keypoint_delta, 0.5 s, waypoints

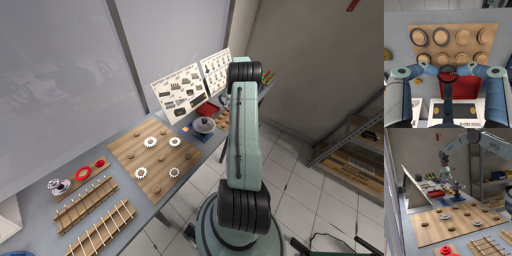R 237 588 731, 1 100 1, -96 1 -29, 38, tips 0 -27 133, 23 13 133, -23 13 132. Base. Camera 673, 0 74 67, 100 0 0

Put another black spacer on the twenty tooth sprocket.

R447422441484500494513499503t500502499i497498499m503498499 B500500500
